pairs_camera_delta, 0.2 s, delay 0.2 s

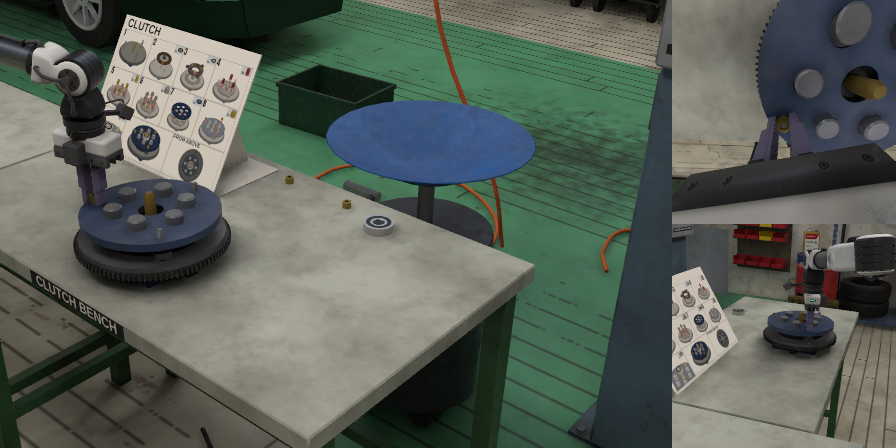R -421 -48 1566, -2 88 48, 90 22 -37, 16. Base. Camera 820, 1 -88 -48

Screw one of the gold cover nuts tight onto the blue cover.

position x=+1 y=-1 z=+0 rotation rx=-0.9 ry=+45.6 rz=+24.4 grip=-7 | base forward=+0 left=+0 turn_left=+0.0
